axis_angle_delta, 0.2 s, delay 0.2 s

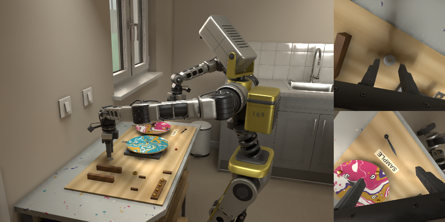R 458 -242 140, 0 0 -100, -96 28 0, 110. L 588 232 47, 0 0 -100, 48 -88 0, 42. Base. Camera -228 1180 651, 45 -84 -30, -88 -47 1

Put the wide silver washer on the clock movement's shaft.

right position: 0.0 0.0 0.0
left position: 0.1 -0.1 -2.6; rotation: 0.22 -0.96 -0.18 0.1
base: 0.0 0.0 0.0
